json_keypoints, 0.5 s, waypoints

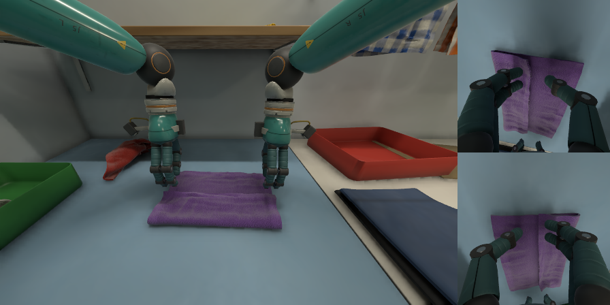R 499 -99 56, -15 3 -99, -99 0 15, 34, tips 0 -26 145, 12 25 147, -12 25 146. L 499 136 62, -15 -2 -99, 99 0 -15, 34, tips 0 26 145, 12 -25 146, -12 -25 146. Base. Head 0 29. Camera 199 0 288, 88 0 -48, 0 -100 0
{"right": {"points": [516.6, -103.1, 174.9, 525.8, -98.9, 52.3, 472.1, -99.0, 60.3], "thumb": [0.0, -26.3, 145.4], "index": [11.5, 24.9, 146.6], "middle": [-11.5, 25.3, 146.5]}, "left": {"points": [516.8, 138.2, 180.5, 525.9, 136.0, 57.9, 472.6, 135.9, 65.8], "thumb": [0.0, 26.0, 145.4], "index": [11.5, -24.9, 146.4], "middle": [-11.5, -25.1, 146.5]}, "base": [0.0, 0.0, 0.000], "head": [-0.001, 0.501]}

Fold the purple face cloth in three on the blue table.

{"right": {"points": [545.4, -95.6, 191.5, 566.9, -95.9, 70.3, 512.0, -95.9, 73.1], "thumb": [0.0, -27.2, 145.4], "index": [11.5, 25.1, 146.6], "middle": [-11.5, 25.4, 146.5]}, "left": {"points": [554.0, 137.1, 196.1, 574.8, 136.7, 74.9, 520.6, 136.7, 77.7], "thumb": [0.0, 26.7, 144.9], "index": [11.5, -25.5, 146.9], "middle": [-11.5, -25.0, 146.4]}, "base": [-0.1, 0.1, 0.000], "head": [0.000, 0.502]}
